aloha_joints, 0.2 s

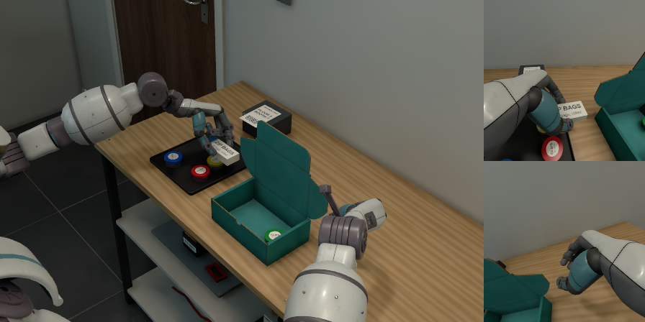R joints 80 52 -43 98 58 -46 74, 888 -236 173, 27 72 -64, 94 -35 0, 29, tips 21 33 153, 30 83 154, 6 83 155. L joints 77 42 -32 87 69 -60 34, 886 238 112, 1 -60 -80, -100 -1 0, 24, tips 21 -27 153, 22 -87 154, 9 -55 79. Torso joints 372. Base. Camera -7 -922 1153, 51 61 -60, 77 -64 0
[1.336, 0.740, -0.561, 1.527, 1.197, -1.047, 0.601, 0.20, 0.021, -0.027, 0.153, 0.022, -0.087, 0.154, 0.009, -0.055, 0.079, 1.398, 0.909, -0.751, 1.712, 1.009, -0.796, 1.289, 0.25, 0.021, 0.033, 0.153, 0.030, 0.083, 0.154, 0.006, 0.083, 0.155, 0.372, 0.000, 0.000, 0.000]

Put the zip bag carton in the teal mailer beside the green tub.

[1.303, 0.762, -0.576, 1.662, 1.168, -1.056, 0.703, 0.07, 0.022, -0.037, 0.151, 0.024, -0.077, 0.153, 0.009, -0.055, 0.079, 1.400, 0.909, -0.751, 1.713, 1.008, -0.798, 1.290, 0.25, 0.021, 0.033, 0.153, 0.030, 0.083, 0.154, 0.006, 0.083, 0.155, 0.371, 0.000, 0.000, 0.000]
